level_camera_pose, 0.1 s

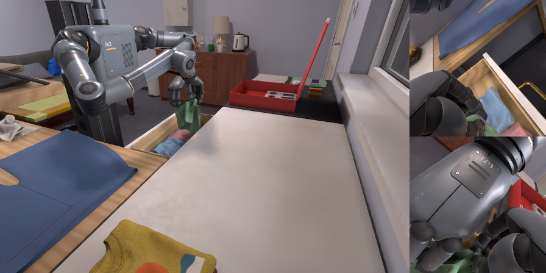R -57 340 998, 0 100 1, 40 -1 92, 0, tips 18 49 119, 25 62 124, 6 60 124, -13 56 121. L -140 362 1028, -2 100 0, 40 0 92, 0, tips 17 -48 119, 25 -61 124, 6 -59 124, -13 -56 121. Base. Camera 1199, 0 47 88, 100 0 0
R486585500500600501540499592000t500500500i500500500m500500500r500500500 L465590507498600500540500592000t500500500i500500500m500500500r500500500 B500500500

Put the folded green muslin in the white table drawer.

R485586497t503520489i498480492m500490495 L464591505498600500540500592000t504478488i498520492m500509496
